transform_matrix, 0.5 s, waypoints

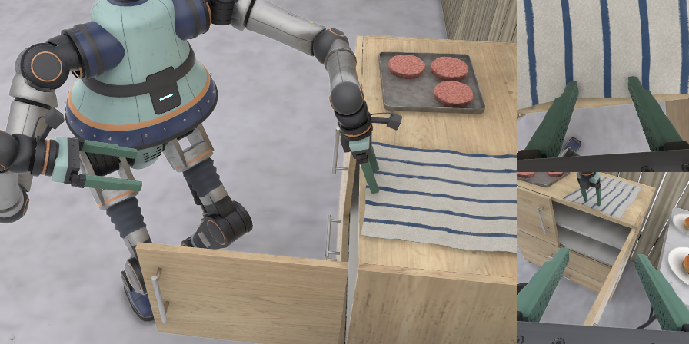R 415 -219 1054, 37 84 -41, 92 -39 2, 80. L 572 273 854, 25 24 -94, 70 -72 0, 60. Camera 1186 -494 1800, -58 42 -70, 60 80 -2
right matrix: 0.142 0.920 0.366 0.415 0.385 -0.392 0.836 -0.219 0.912 0.022 -0.409 1.054; gripper: 0.080
left matrix: 0.671 0.698 0.250 0.572 0.656 -0.716 0.239 0.273 0.346 0.004 -0.938 0.854; gripper: 0.060

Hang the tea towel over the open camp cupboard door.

left matrix: 0.670 0.698 0.251 0.573 0.656 -0.716 0.239 0.276 0.346 0.004 -0.938 0.836
